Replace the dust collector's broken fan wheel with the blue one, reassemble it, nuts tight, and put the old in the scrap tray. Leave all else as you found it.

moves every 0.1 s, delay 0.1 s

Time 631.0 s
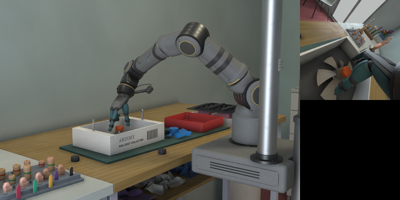C509 R474580605500600500441500419061t513490603i513589604m505536562e535504573

R500500501500516500500t500512501i500489501
R500499501500528500500t500513501i499489501
R501499501500537500500i499488500
R501499501500543500500t500506499i500487500
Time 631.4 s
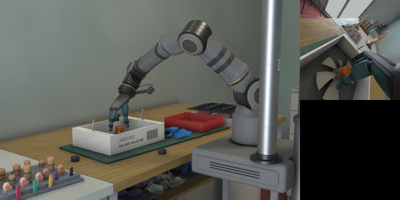C509 R474580605500600500428500430043t513501606i513578605m505536562e537503571

R501500501500545500500t500504498i500494500
R501500501500545500500t500508499i500495500
R501500501500546500500t500512500i501486499m500500499
R501499501500546500500t500501500i500498500m500500501e523491474
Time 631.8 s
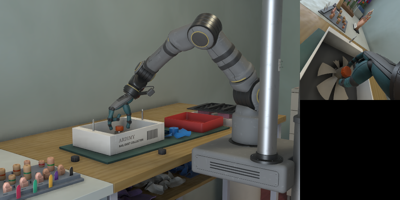C509 R474580605500600500405500470031t513509604i513568605m505536562e543498564

R500499500500546500500t500501500i500499500
R500499501500546500500i500506501m500500501
R500500501500546500500i500503500
R500500501501546501500
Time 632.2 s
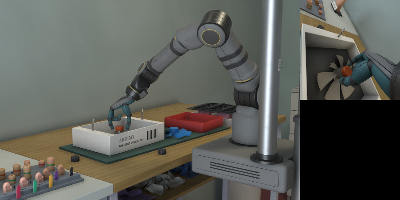C509 R474580605501600500402501517027t513512604i513566606m505536563e549496556

R500499501501546501500
R500498500501546501500
R499498500500546501500
R499499500500546501500
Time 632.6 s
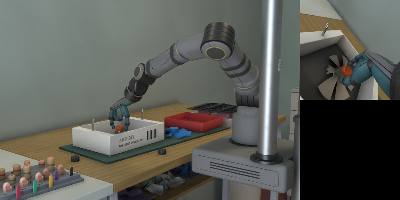C509 R475580605501600500420501560027t513512604i513567605m505536563e549505541

R500499501500544501500
R500499502501534501500
hold
R501500501
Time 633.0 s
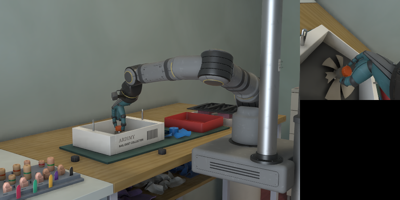C509 R474580605500600500452500588027t513512604i513567605m505536563e546523530

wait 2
R500500501
R500500500
R502500496e504495499
R505500491e508493497
